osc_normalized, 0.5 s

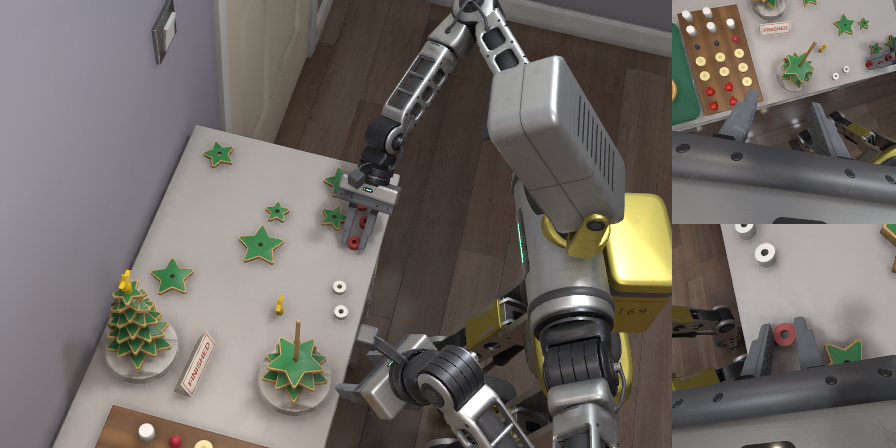R 352 -174 17, 23 63 -74, 94 -34 0, 24. L 375 258 358, 43 -38 -82, -66 -75 0, 55. Base. Camera 483 806 1564, -5 -55 -84, -100 0 6

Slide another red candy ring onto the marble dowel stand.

[0.083, 0.220, 0.400, 0.000, 0.000, 0.000, 0.58, 0.000, 0.000, 0.000, 0.000, 0.000, 0.000, -0.01, 0.000, 0.000, 0.000]
